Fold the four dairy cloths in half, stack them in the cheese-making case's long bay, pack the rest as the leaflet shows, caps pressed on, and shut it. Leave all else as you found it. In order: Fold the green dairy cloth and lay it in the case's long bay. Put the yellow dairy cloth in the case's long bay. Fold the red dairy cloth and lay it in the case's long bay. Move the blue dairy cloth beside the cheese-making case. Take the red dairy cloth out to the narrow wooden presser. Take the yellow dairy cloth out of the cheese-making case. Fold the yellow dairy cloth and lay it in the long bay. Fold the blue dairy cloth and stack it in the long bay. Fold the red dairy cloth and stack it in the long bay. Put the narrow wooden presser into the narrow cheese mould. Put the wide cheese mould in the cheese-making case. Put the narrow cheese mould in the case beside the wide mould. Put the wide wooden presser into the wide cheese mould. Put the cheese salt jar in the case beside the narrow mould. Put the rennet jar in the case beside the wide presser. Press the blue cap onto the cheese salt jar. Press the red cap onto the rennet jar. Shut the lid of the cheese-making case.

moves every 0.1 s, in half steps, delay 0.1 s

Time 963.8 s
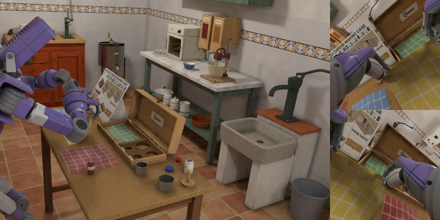C520 R413677693510599506587489547000t521550620i521564624m505544623r487553622e410665615 L392677732510599506413512453000t516458625i523447626m503453625r487453622e300657747

R511412495509500483500 L510412493509498483500e523474508
R524418491507500488500 L522418489507498488500
R536426487504498493500 L533426486
R550438485 L550438485
R562450486500498500500 L560450484500498500500
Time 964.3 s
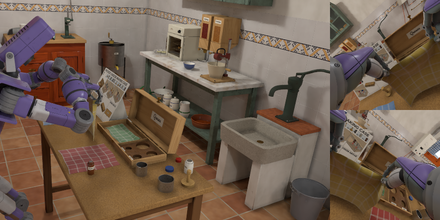C520 R418655691523597512585474546000t521551620i521564624m505544623r487553622e415654616 L396655730523597513415526453000t516458625i523447626m503453625r487453622e309652748

R575470486497498505500 L575470484497498503500
R583488486495498510500 L581488486496498507500
R592496487493498512500 L590498486495498510500
R592500487495498510500 L590500488495498510500
R590504494495500510500e510478485 L588504495495500510500
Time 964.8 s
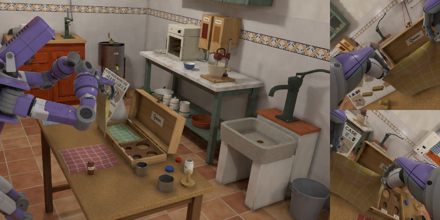C520 R438648688517598509585481549000t521551620i521564624m505544623r487553622e419648610 L416648726517598510415520451000t516458625i523447626m503453625r487453622e333647742

R589508505493500512500 L588508503493500511500
R587514518493500512500 L587516518493500512500
R586520529493500512500 L586520529491500513500
R582520536495500510500 L580522539493500511500
R577518542496500507500 L577520542495500506500
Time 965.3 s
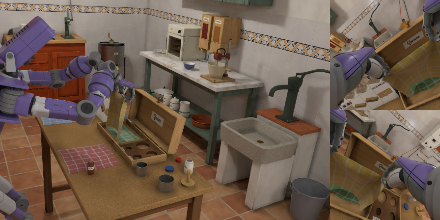C520 R461651689505600503587494550000t521551620i521564624m505544623r487553622e420641613 L439650728505600503413506450000t516458625i523447626m503453625r487453622e351640731

R569516542497500503500 L571518542499498502500
R557514537498500501500 L559514537500498500500
R542510527 L544510529500500500500
R528506519 L529506521
R514504511 L514504511
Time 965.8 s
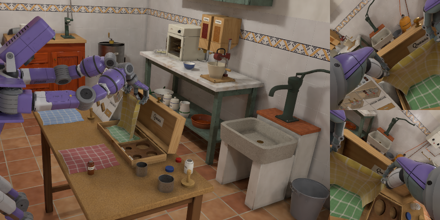C520 R478654698500600500587501550000t521551620i521564624m505544623r487553622e415630628 L456654737500600500413500450000t516458625i523447626m503453625r487453622e363630719

R504502505500500500500
hold
hold
hold
hold
